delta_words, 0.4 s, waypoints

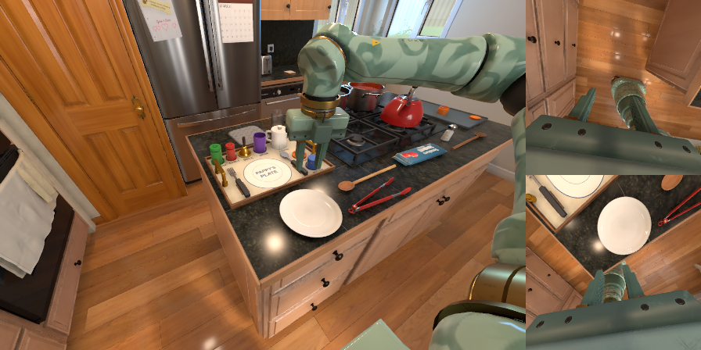R 104 260 363, 0 100 0, 99 0 10, 33. L -420 258 102, 0 100 0, 89 0 45, 60. Base. Head -26 39. Camera 508, 0 63 78, 100 0 0

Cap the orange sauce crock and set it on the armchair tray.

R left 2 tipaway 0 L left 2 down 1 tipaway 0 B495489500
